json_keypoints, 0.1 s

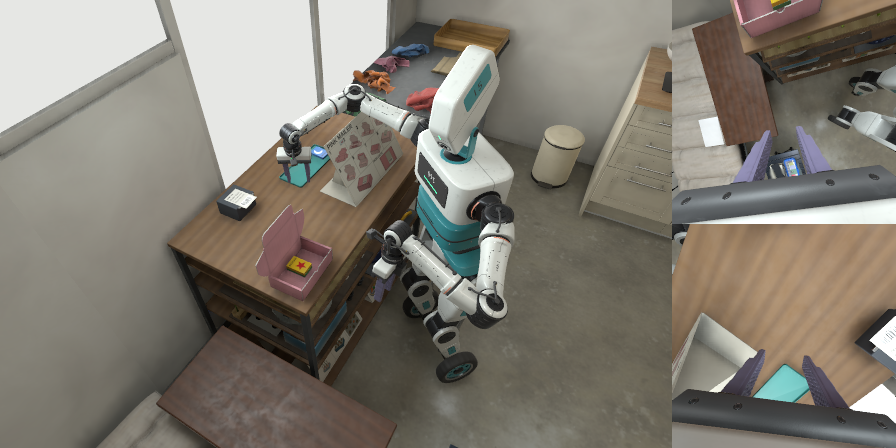R 514 -413 1000, -7 -15 -99, 94 -35 -1, 69. L 419 249 1041, 13 0 -99, -81 -57 -11, 45. Base. Camera 772 1000 2232, -19 -66 -73, -95 32 -4
{"right": {"points": [522.5, -394.9, 1117.9, 472.9, -397.8, 1000.1, 555.7, -429.1, 999.3]}, "left": {"points": [402.3, 249.9, 1160.1, 392.2, 230.8, 1037.6, 444.9, 268.1, 1044.7]}, "base": [0.0, 0.0, 0.000]}

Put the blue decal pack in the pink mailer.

{"right": {"points": [530.7, -453.7, 1115.6, 479.0, -446.2, 997.5, 560.5, -496.0, 997.3]}, "left": {"points": [402.4, 249.8, 1160.1, 392.1, 230.8, 1037.7, 444.9, 268.0, 1044.7]}}
